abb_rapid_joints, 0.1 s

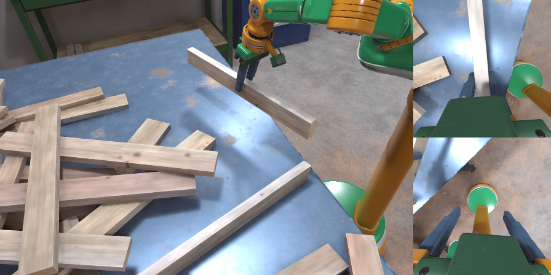R joints 139 -1 -95 74 -41 98 -103, 278 33 306, 0 0 -100, 0 -100 0, 80. L joints -32 122 28 111 110 -58 8, 383 246 149, 24 -11 -97, -45 -89 -1, 22. Torso joints 748. Camera 140 910 631, 35 -63 -69, -90 -43 -6
T_ROB_R: MoveAbsJ [139.0,-0.7,-94.8,74.4,-41.4,98.2,-103.5], vmax, fine, tool0;
T_ROB_R: g_MoveTo 80.0;
T_ROB_L: MoveAbsJ [-32.2,122.1,27.6,111.0,110.0,-58.0,8.2], vmax, fine, tool0;
T_ROB_L: g_MoveTo 22.5;
Set_torso [748.2];

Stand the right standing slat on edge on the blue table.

T_ROB_R: MoveAbsJ [139.0,-0.6,-94.8,74.5,-41.3,98.1,-103.4], vmax, fine, tool0;
T_ROB_L: MoveAbsJ [-38.4,126.2,32.2,108.4,113.1,-55.5,0.6], vmax, fine, tool0;
T_ROB_L: g_MoveTo 0.0;
